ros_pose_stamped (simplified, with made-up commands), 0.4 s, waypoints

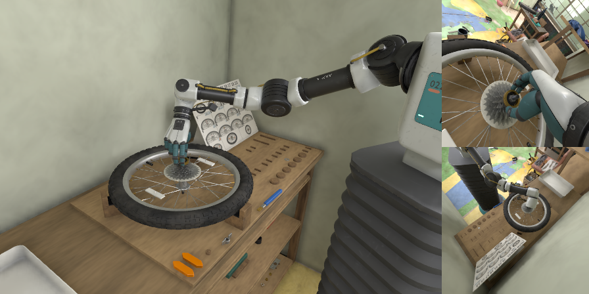R 440 -556 947, 0 0 -100, 57 82 0, 39, tips 15 18 124, 24 73 125, 6 72 125, -10 40 66, -21 39 59. Base. Camera 732 352 1477, -39 -80 -45, -91 42 4
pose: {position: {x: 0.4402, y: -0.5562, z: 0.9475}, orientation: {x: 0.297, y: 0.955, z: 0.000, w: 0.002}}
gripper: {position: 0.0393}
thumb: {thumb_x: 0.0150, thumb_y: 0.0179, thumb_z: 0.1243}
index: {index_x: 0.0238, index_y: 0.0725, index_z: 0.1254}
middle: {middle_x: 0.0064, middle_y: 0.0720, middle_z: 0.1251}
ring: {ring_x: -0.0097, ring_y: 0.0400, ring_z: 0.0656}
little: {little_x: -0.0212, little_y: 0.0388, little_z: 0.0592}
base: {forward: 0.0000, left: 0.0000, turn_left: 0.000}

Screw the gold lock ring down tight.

pose: {position: {x: 0.4399, y: -0.5561, z: 0.9475}, orientation: {x: 0.398, y: 0.917, z: 0.000, w: 0.000}}
gripper: {position: 0.0224}
thumb: {thumb_x: 0.0168, thumb_y: 0.0414, thumb_z: 0.1192}
index: {index_x: 0.0225, index_y: 0.0603, index_z: 0.1234}
middle: {middle_x: 0.0055, middle_y: 0.0608, middle_z: 0.1220}
ring: {ring_x: -0.0097, ring_y: 0.0400, ring_z: 0.0613}
little: {little_x: -0.0201, little_y: 0.0399, little_z: 0.0543}
base: {forward: 0.0001, left: 0.0000, turn_left: 0.001}
